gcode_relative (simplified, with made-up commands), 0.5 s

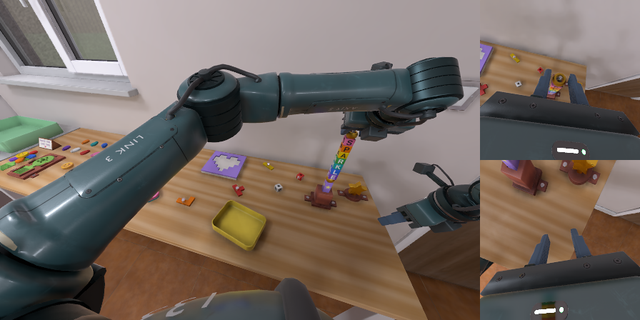R 467 -306 103, 31 20 -93, 56 -83 1, 42. L 567 -162 297, 73 -1 -68, 0 -100 2, 34. Base. Head 16 38. Camera 113 24 497, 76 22 -61, 28 -96 0

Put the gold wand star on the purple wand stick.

T1 G91 G1 X27.8 Y4.2 Z-0.5 A-2.4 B3.6 C9.4 S48.8
T2 G91 G1 X-56.8 Y12.0 Z0.8 A0.0 B0.0 C0.0 S44.7
